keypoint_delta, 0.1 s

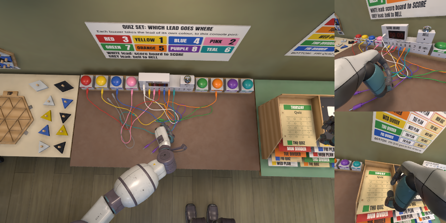R 693 896 104, -20 98 0, 42 9 90, 10, tips 24 37 133, 26 80 135, 9 54 92. L 19 1151 140, 33 90 28, 63 1 -77, 0, tips 25 -49 133, 29 -63 135, 9 -55 79. Base. Camera 1236, 1 98 22, 100 -1 0

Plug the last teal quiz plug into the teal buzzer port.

R500500500498500496502501504t500500500i500500499m500501500 L546496493498500503497500502t501492496i501508495m500500500 B500500500
